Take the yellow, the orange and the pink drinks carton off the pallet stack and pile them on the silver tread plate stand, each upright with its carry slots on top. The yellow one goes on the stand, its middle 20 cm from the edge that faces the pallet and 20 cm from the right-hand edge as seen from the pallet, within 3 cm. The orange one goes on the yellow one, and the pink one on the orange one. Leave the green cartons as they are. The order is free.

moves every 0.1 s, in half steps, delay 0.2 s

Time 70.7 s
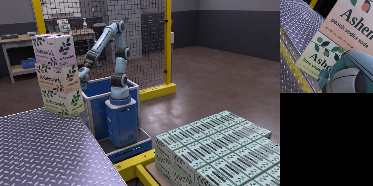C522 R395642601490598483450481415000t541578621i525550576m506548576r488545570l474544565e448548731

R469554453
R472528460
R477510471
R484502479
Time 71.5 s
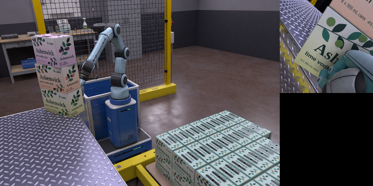C522 R388654590490598483450480416000t541578621i525550576m506548576r488545570l474544565e442552716

R489500485
R486498480502500499500
R486498475
R482498471
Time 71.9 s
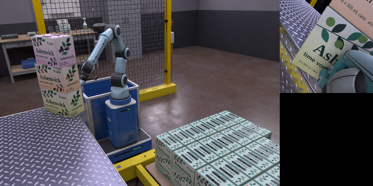C522 R387654589488597480451477416000t541578621i525550576m506547575r488545570l474544565e442555717

R481498465
R480498461m501502503
R478498457
R478498453t499502499i500500501
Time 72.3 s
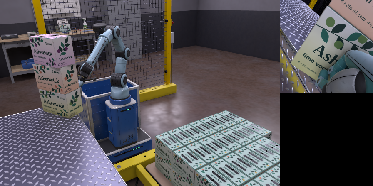C522 R384654586487597479451475416000t541576622i525550575m506547574r488545570l474544565e441555714

R476498449m500502504
R475498447
R474498448t499503498
R474498448m500502505
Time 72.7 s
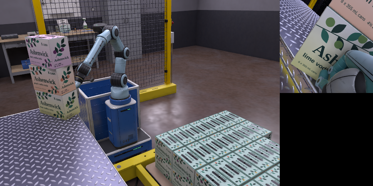C522 R381654582487597479451475416000t541577622i525550575m507547574r488545570l474544565e439555710

R474498448m500503505
R475498452
R477498456m500503505
R481498460m500503506
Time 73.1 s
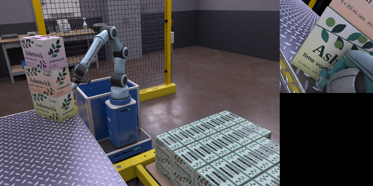C522 R376654575487597479451476416000t541577622i524550576m507547574r488545570l474544565e435554702

R486498465t499503498m500504506
R489498472
R492498477m499504507
hold
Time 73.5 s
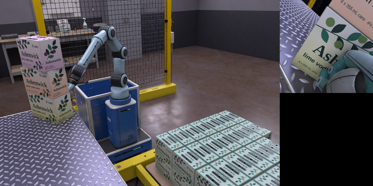C522 R374654571488597479451476416000t541578622i524550576m507547574r488545570l474544565e433554698

R497498484m499504507
Rt500503497m500505507
Rm500505508
hold
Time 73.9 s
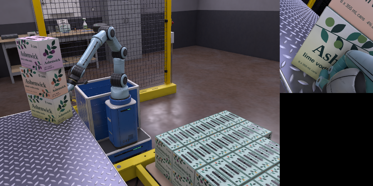C522 R374654571488597479451476416000t541578621i524550576m506547575r488545570l474544565e433554697

Rm500505508
Rm500506508
R496498482m500506509
R495498480
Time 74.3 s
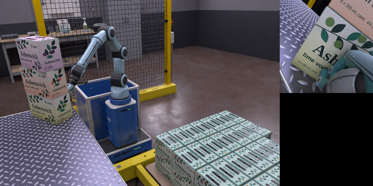C522 R374654571488597479451476416000t541578621i524550576m506547575r488545570l474544565e433554697

R493498475t499503498
R491498471
R487498467m501506510
R484498461
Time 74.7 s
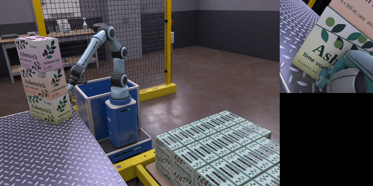C522 R373654570488597480451476416000t541578621i524550576m506547575r488545570l474544565e432554696

R480498458t499502498m500507510
R479498455
R478498453t499501499
R477498451t500500501
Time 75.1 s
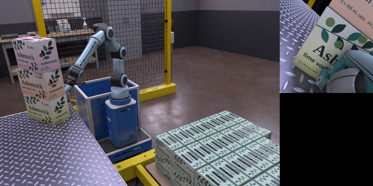C522 R370654566488597480450477416000t541579620i524550576m507547575r488545570l474544565e430554691

R477498451t500499501
R480498452m500507510
R481498456
R484498461
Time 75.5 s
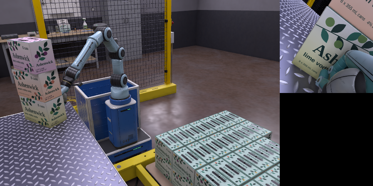C522 R367654561488597481450477416000t541578622i524550576m506548575r488545570l474544565e428555687

R487498467
R490498474
hold
hold
